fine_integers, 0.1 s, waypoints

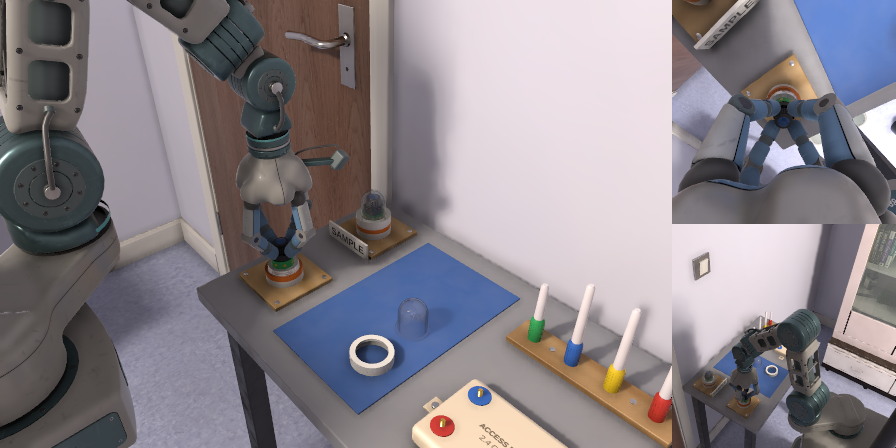R 465 57 71, 0 0 -100, -99 -16 0, 21, tips 0 -20 158, 19 0 157, 0 20 157, -21 0 158. Camera 75 -551 591, 52 64 -56, 75 -66 -4
46460,5722,7150,23912,-20323,41,2118,0,-1976,15813,1942,0,15699,0,2042,15702,-2095,0,15757

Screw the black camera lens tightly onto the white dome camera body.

46392,5750,7153,23915,-20299,24,2557,0,-2276,15795,2260,0,15680,0,2379,15691,-2417,0,15740
